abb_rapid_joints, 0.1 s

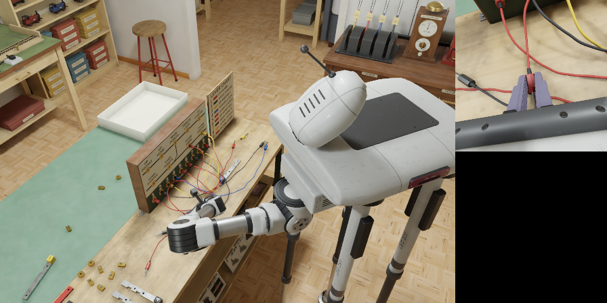R joints -1 99 126 132 162 60 -108, 507 -392 836, 41 -59 -70, -82 -58 1, 13. Torso joints 676. Base. Camera 716 709 2157, -26 -71 -66, -93 37 -3
MoveAbsJ [-1.0,99.2,125.6,132.4,162.0,60.5,-108.2], vmax, fine, tool0;
g_MoveTo 13.4;
Set_torso [676.0];
Set_base [0.0,0.0,0.0];

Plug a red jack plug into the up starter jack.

MoveAbsJ [-1.7,100.5,124.4,133.4,160.7,60.1,-107.6], vmax, fine, tool0;
g_MoveTo 0.3;
